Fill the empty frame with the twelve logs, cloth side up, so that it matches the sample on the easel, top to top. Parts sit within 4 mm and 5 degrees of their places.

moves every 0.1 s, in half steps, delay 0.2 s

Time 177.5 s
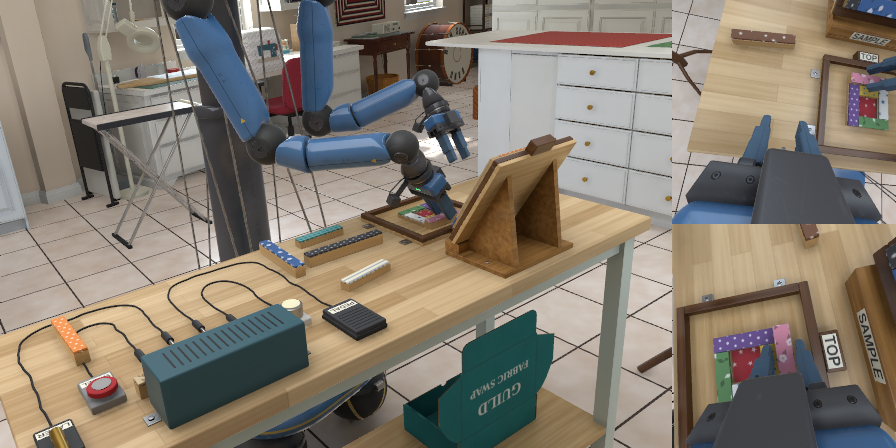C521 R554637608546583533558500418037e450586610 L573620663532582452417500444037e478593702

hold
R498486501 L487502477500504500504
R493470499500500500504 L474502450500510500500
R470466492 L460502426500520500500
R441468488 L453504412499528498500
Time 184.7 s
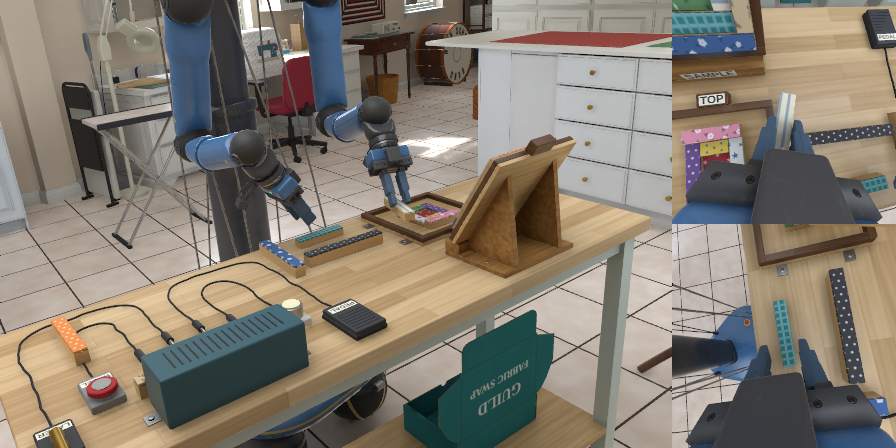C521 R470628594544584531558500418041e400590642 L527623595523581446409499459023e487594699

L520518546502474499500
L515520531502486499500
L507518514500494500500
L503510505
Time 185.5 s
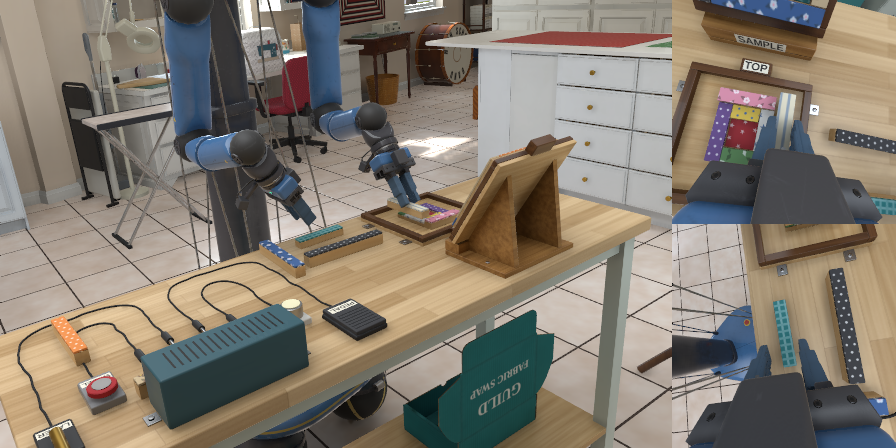C521 R470628594544584531558500418041e400590642 L532628605533581452418500442023e484593707

R530536521498498501500 L501532497
R529534519 L503528501
R523528516 L504522503
R516522510 L504514505
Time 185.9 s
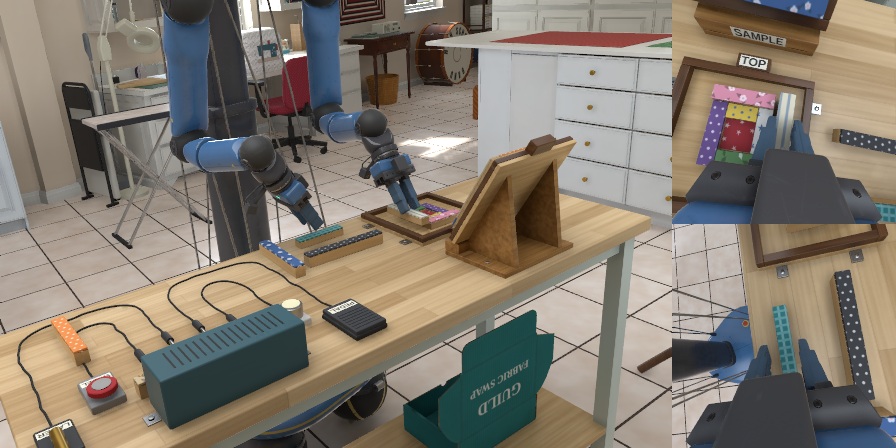C521 R476636599543585530558500419041e397590639 L532634605533581452418500442023e484593707

R510514506 L504508505
R506508504 L502506504
hold
L500500500
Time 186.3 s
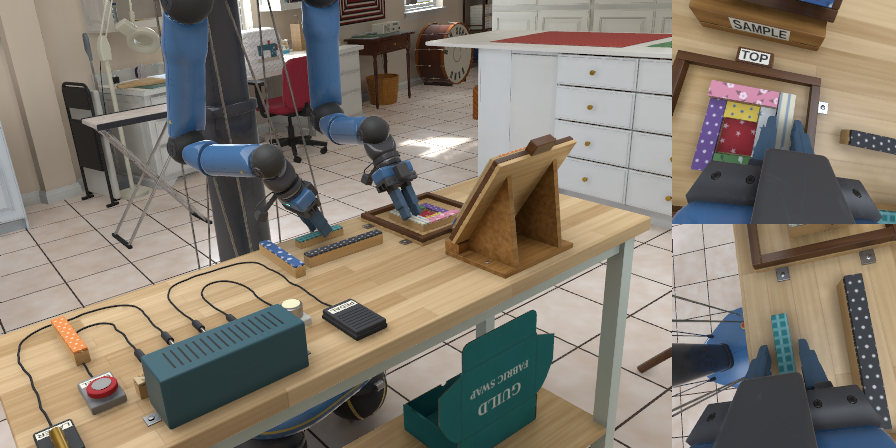C521 R478639600543585530558500419041e396590638 L533637605533581452418500442023e484593707

R500498500500500500460 L500500500502500499514
hold
R500500500 L500500500500500500500
hold
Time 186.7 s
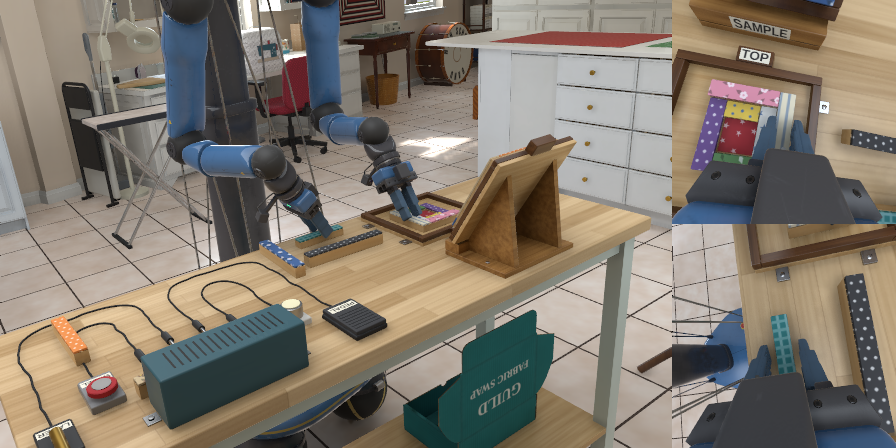C521 R479639600543585530558500419041e396590638 L533637606534581453418500442023e484593707

hold
hold
hold
hold
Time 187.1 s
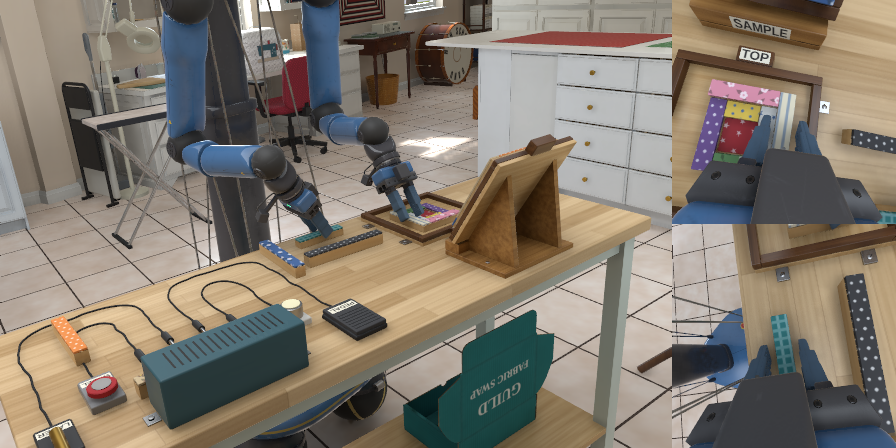C521 R479639600543585530558500419041e396590638 L533637606534581453418500442037e484593708

hold
hold
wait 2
L500486500
L503472501500500500504
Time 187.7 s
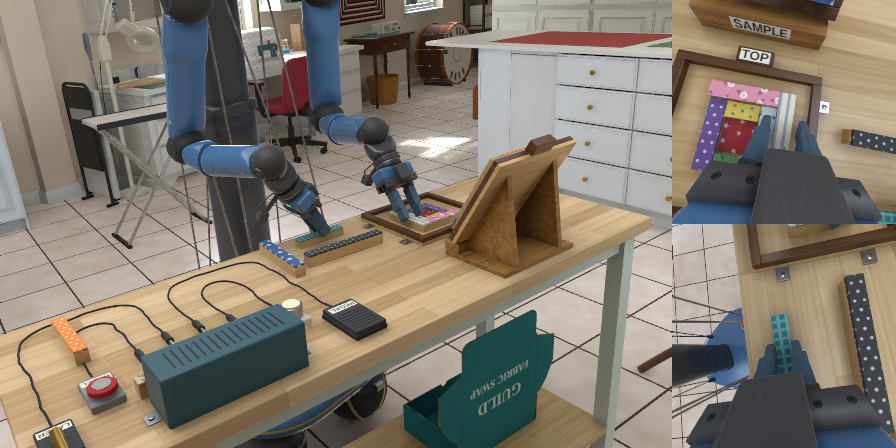C521 R479639600543585530558500419023e396590638 L533637606534581453418500442037e484593707

L520468504500490500500
L539470508500478500500
L552478511500470500500
L554486511500466500500
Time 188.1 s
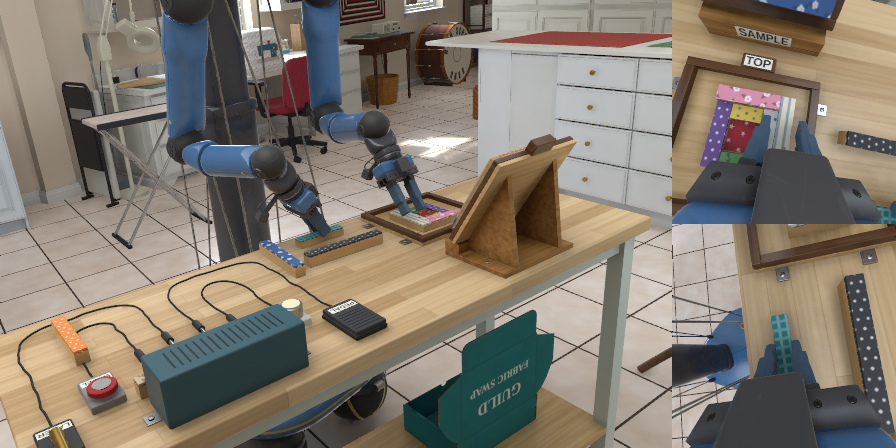C521 R479639600543585530558500419023e396590638 L538631606537581455423500436039e484593705

L555490513500466500500
L555490513500466500500
L553492514500464500500
L553494512500464500500
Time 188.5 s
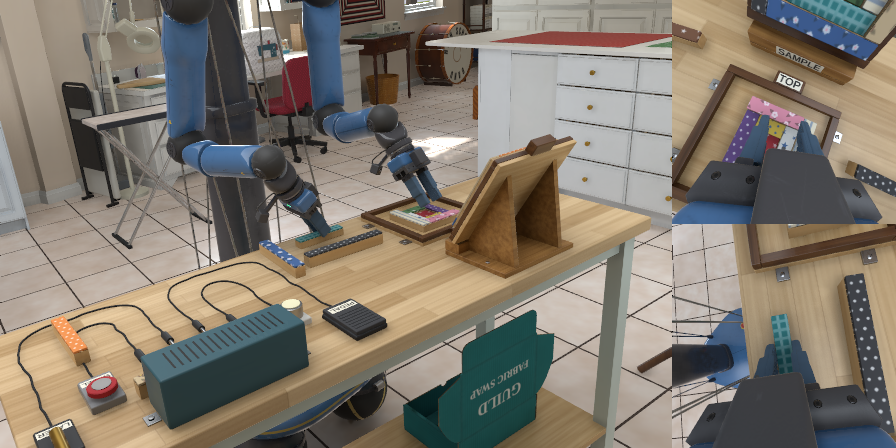C521 R479639600543585530558500419023e396590638 L550628609547581466442500419041e487594700

L553496512502464499500
R500496500 L553496514502464499500
R500482500 L553494514500464500500
R503468501 L553494514500464500500
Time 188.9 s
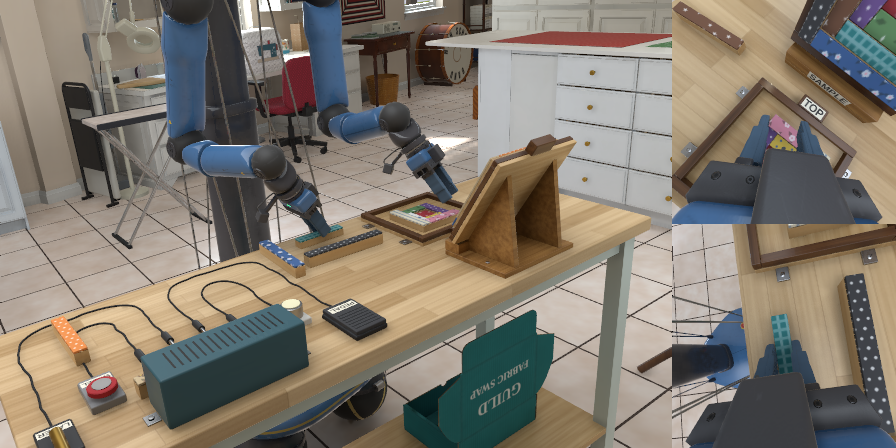C521 R479639600543585530558500419023e396590638 L560627611554581479463500407041e491593692

R520454513 L552496515500466500500
R542448526 L551498513500466500500
R564456540 L551498513500464500500
R582468549502500499500 L551498513500464500500
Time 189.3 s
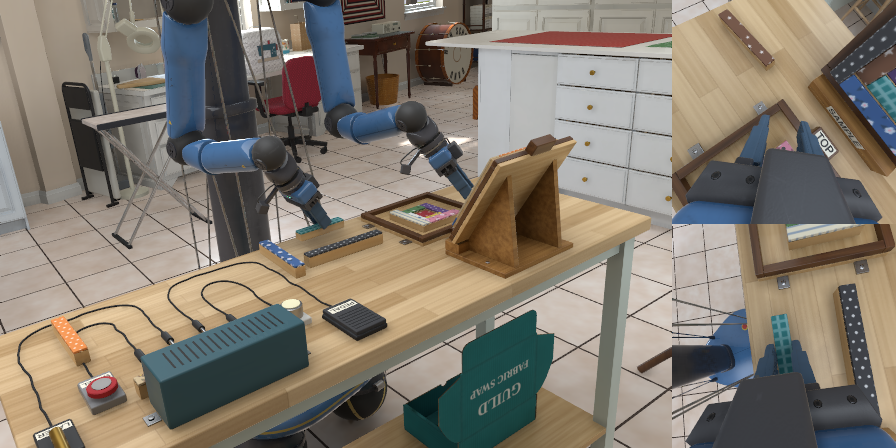C521 R483630603542585530558500419023e396591635 L573626615558582495492500400041e497592684

R589478555 L552498515500466500500
R590486557 L550498516501466502500
R592492558 L549500514500464500500
R591498556 L549500514500464500500
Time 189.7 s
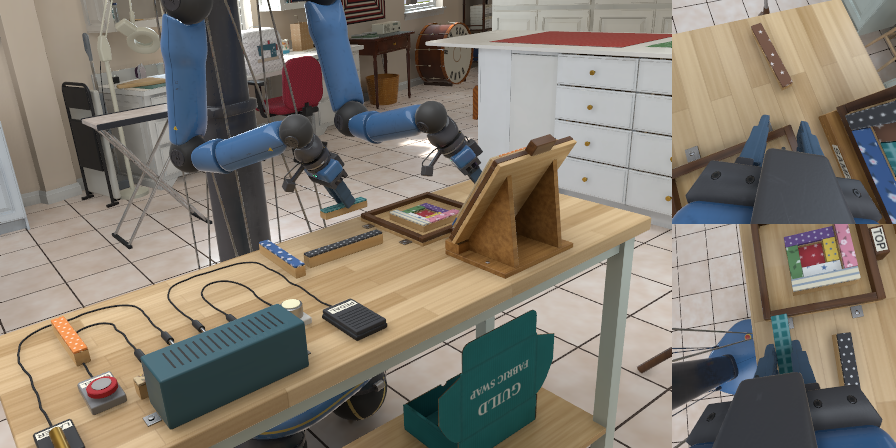C521 R499625613542585530558500419023e404593624 L583626617557582509516500401041e505588675

R591502556 L549500514500466500500
R589504555502502499500 L549500514500466500500
R579508548 L549502514500464500500
R566512539 L547502515498466501500
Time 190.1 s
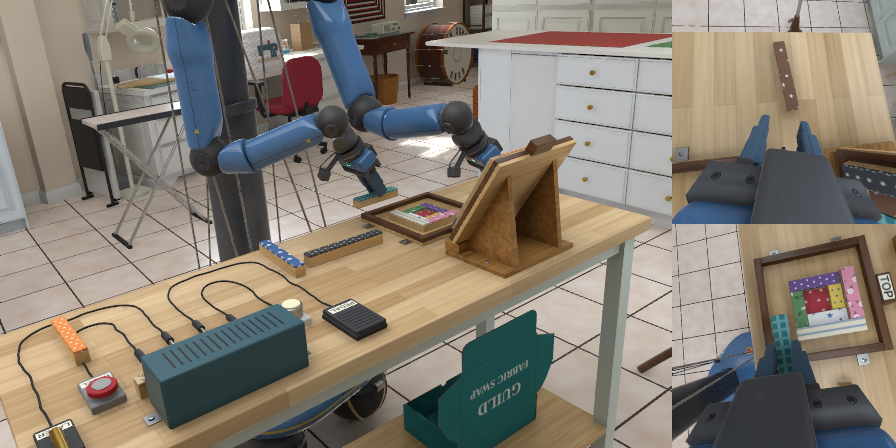C521 R519625625543585531558500419023e420593619 L594627620552582524542500409041e514583667

R543514526 L545502516498470501500
R521512512 L540504514500476500500
R508508503 L529504510500486500500
L519504507500494500500
